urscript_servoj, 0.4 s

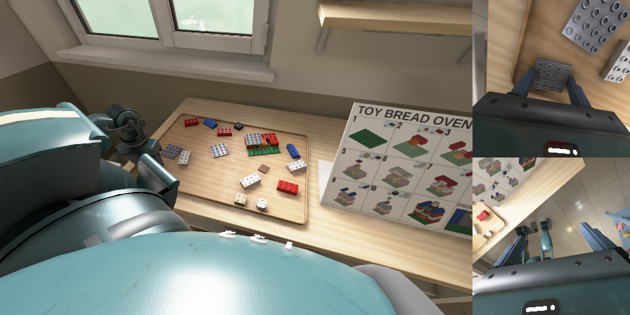R joints -21 137 35 106 -47 83 -143, 396 -264 329, 0 0 -100, 0 -100 0, 110. L joints 111 125 -123 118 -108 83 33, 192 524 20, -1 -1 -100, 58 -81 0, 63. Torso joints 369. Base. Head 40 48. Camera 90 51 495, 52 43 -74, 64 -77 0
servoj([-0.3591, 2.3922, 0.6150, 1.8538, -0.8155, 1.4567, -2.4983]) # right
rq_move(0) # right
servoj([1.9304, 2.1879, -2.1409, 2.0571, -1.8769, 1.4403, 0.5726]) # left
rq_move(110) # left
set_torso([0.369])
set_base([0.000, 0.000, 0.0000])
set_head([0.6965, 0.8328])

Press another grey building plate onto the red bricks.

servoj([-0.3609, 2.3934, 0.6152, 1.8522, -0.8153, 1.4562, -2.4989]) # right
servoj([1.9200, 2.1420, -2.0678, 2.0939, -1.8265, 1.5020, 0.5790]) # left
rq_move(133) # left
set_base([0.000, 0.000, 0.0001])
